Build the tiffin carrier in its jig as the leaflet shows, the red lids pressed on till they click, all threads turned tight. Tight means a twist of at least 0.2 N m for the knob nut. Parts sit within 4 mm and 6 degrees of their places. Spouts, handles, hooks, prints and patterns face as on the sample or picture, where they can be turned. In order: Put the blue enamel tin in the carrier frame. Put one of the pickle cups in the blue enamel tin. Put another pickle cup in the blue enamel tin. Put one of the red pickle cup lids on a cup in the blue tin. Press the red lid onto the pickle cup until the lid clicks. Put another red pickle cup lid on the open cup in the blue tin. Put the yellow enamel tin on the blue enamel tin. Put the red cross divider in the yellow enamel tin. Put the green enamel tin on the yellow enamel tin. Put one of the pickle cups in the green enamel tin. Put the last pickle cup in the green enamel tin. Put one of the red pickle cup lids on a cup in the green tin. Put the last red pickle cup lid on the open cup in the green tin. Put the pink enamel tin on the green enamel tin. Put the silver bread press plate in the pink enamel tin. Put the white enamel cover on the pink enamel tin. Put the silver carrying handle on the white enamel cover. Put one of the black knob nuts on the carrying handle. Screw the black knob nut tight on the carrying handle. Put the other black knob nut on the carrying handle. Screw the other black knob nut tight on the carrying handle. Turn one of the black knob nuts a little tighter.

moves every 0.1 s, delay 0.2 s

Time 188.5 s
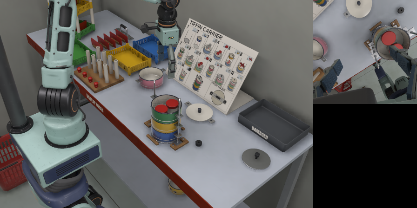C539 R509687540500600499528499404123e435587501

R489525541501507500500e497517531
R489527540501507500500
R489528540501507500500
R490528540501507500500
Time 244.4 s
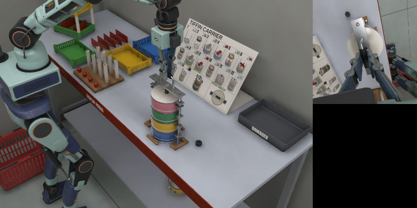C539 R509677512500600500422500438014e439618565

R500505500
R500505501
R500505500
R500505500
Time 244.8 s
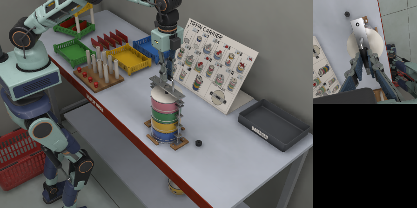C539 R509680512500600500422500438014e439618566

R500505500
R500505500
R500505500
R500505500
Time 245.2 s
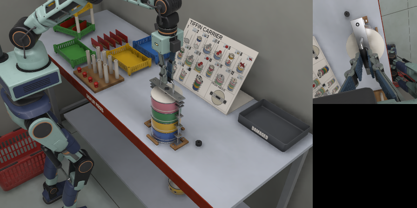C539 R509682512500600500422500438014e440619566

R500504500
R500503500
R500503500
R500504500
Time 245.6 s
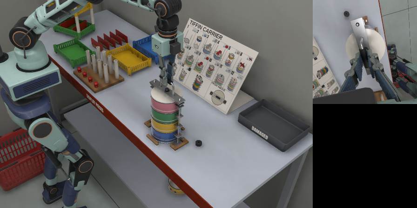C539 R509684512500600500422500438014e440619567

R499504500
hold
R500500500
hold
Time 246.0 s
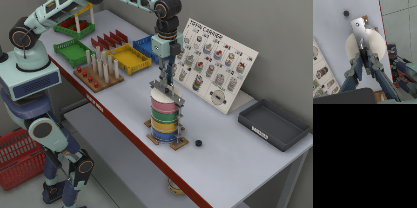C539 R509685512500600501422500438014e440619567

hold
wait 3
R500500499499500500520
hold
hold
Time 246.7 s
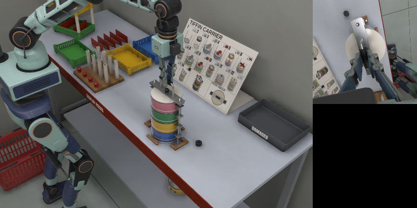C539 R509685512500600501422500438014e440619567

hold
hold
hold
R500496500
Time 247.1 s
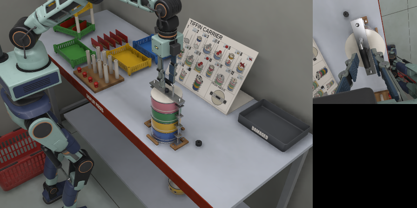C539 R509685512500600500422500438034e440619567

R500487500
R499475502
R497464507501500500500
R493467518502499501500
R487484534503499503500
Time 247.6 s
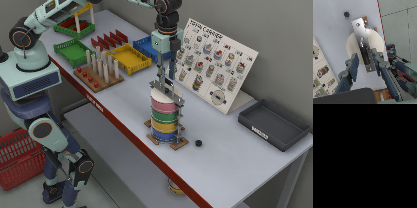C539 R509679512500600500422500438034e439618566

R484502546504500504500
R483508550505500504500
R481508549505500505500e488486532
R481508549505500505500e488488530
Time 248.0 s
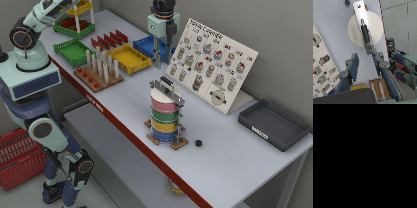C539 R504671525497600504422500438034e434611573

R482509549505500505500e486489526
R482508548505500504500e485489522
R482508548506499504500e485490521
R482508549505499505500
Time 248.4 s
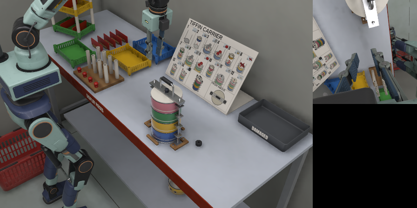C539 R496675547491599511422500438034e428605587

R483509549505500505500
R482509550505500505500
R481508549505500504500
R482508548505500504500
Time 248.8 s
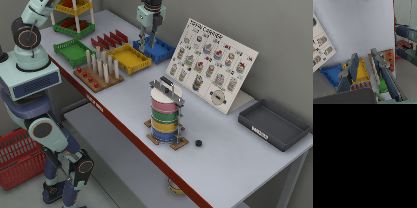C539 R488679571484597519422499437034e419599597

R483508548506500504500
R482508549506499505500
R482508549505499505500e489499514
R482508548505500504500e490499515
